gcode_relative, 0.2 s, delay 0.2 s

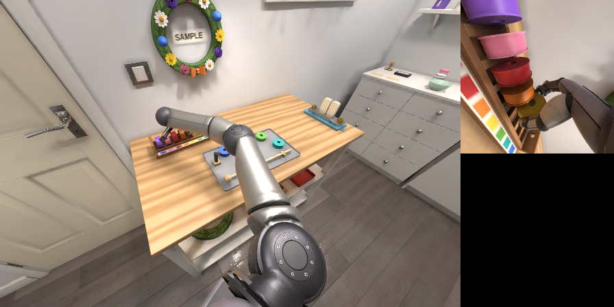R 651 -405 71, -15 -55 -82, 95 -32 4, 50, tips 13 8 105, 20 70 106, 6 70 105, -9 37 46. Base. Head -50 45. Camera 103 -65 517, 45 -54 -71, -77 -64 0

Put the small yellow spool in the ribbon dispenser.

G91 G1 X-0.9 Y-2.0 Z-1.9 A-0.2 B-0.1 C0.0 S35.1
